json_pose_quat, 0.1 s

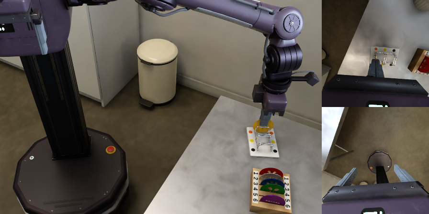R 372 62 318, 0 0 -100, 0 -100 0, 110. L 402 646 58, 0 0 -100, 98 -20 0, 0. Camera 1004 284 735, -71 10 -70, 13 99 0
{"right": {"position": [0.372, 0.062, 0.318], "rotation": [0.002, 1.000, 0.002, -0.002], "gripper": 0.110}, "left": {"position": [0.402, 0.646, 0.058], "rotation": [0.001, -0.774, -0.633, -0.001], "gripper": 0.000}}

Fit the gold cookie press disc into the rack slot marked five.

{"right": {"rotation": [0.002, 1.000, 0.001, -0.002]}, "left": {"position": [0.403, 0.647, 0.075], "rotation": [0.001, -0.774, -0.633, -0.002]}}
